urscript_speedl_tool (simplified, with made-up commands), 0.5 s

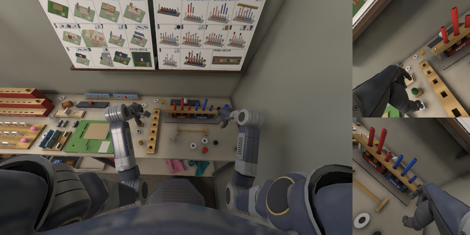R 256 579 361, 0 100 1, -9 -1 100, 32, tips 15 14 124, 15 79 125, 7 44 74, -10 40 66, -22 39 59. L -204 566 374, 0 100 1, -2 1 -100, 39, tips 15 -9 124, 15 -84 126, 6 -43 75, -10 -40 66, -22 -40 59. Base. Camera 700, 0 83 56, 100 0 0

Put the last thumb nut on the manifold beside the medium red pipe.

right: speedl(in_tool([0.037, -0.144, 0.135, 0.00, 0.02, -0.24]), a=5)
right: rq_move(169)
right: set_thumb([0.000, 0.000, 0.000])
right: set_index([0.000, 0.000, 0.000])
right: set_middle([0.000, 0.000, 0.000])
right: set_ring([0.000, 0.000, 0.000])
right: set_little([0.000, 0.000, 0.000])
left: speedl(in_tool([-0.009, 0.010, 0.000, 0.00, 0.00, 0.00]), a=5)
left: rq_move(149)
left: set_thumb([0.000, 0.000, 0.000])
left: set_index([0.000, 0.000, 0.000])
left: set_middle([0.000, 0.000, 0.000])
left: set_ring([0.000, 0.000, 0.000])
left: set_little([0.000, 0.000, 0.000])
set_base([0.000, 0.000, 0.000])
